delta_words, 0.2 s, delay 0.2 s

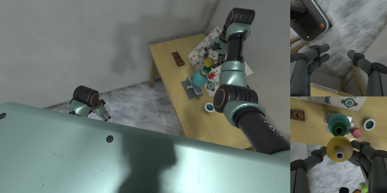R 353 549 463, -1 100 0, 49 0 -87, 45, tips 0 -31 145, 12 32 146, -12 31 146. L -231 687 208, 0 100 0, -65 0 76, 36, tips 0 27 145, 12 -27 147, -12 -26 146. Base. Camera 1605, 0 91 41, 100 0 0

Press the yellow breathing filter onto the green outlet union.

R down 5 tipaway 0 close 15t500520494i500483496m500483496 L right 0t500500500i500500500m500500500 B500500500
